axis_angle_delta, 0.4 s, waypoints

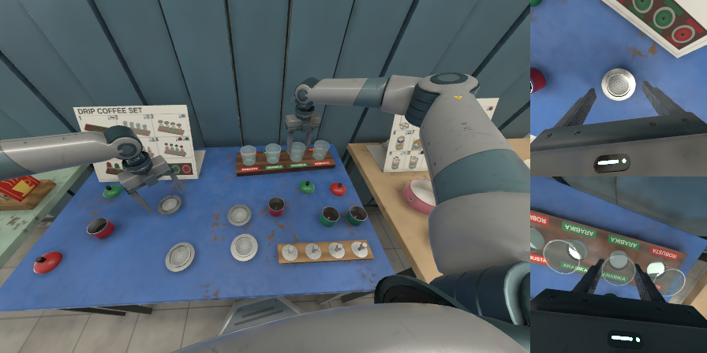R 696 -297 75, 0 0 -100, 0 -100 0, 67. L 573 259 48, 0 0 -100, 50 -86 0, 108. Base. Head -13 49. Camera 133 -18 596, 64 -15 -75, -22 -97 0

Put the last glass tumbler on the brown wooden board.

right position: 0.0 0.0 0.0; gripper: 8.2
left position: 0.0 0.0 0.0
base: 0.0 0.0 0.0
